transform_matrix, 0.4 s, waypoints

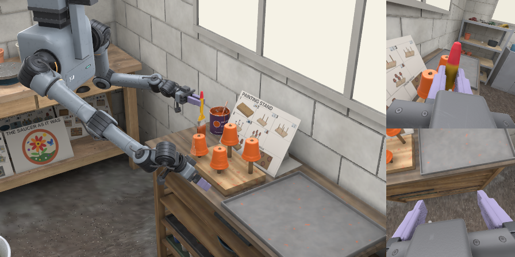R 734 -298 1177, 38 52 -76, 80 -59 0, 94. L 515 331 1171, 94 -35 -4, -35 -94 1, 20. Base. Camera 1303 -1848 2300, -31 82 -48, 94 35 -1
right matrix: 0.453 0.804 0.385 0.734 0.615 -0.594 0.518 -0.298 0.646 0.002 -0.764 1.177; gripper: 0.094
left matrix: 0.040 -0.346 0.937 0.515 -0.008 -0.938 -0.346 0.331 0.999 0.006 -0.040 1.171; gripper: 0.020
base: 0.000 0.000 0.000

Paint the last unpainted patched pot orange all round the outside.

right matrix: 0.453 0.804 0.385 0.734 0.614 -0.595 0.519 -0.298 0.646 0.001 -0.764 1.177
left matrix: 0.032 -0.348 0.937 0.494 -0.002 -0.938 -0.348 0.339 0.999 0.009 -0.031 1.167; gripper: 0.000
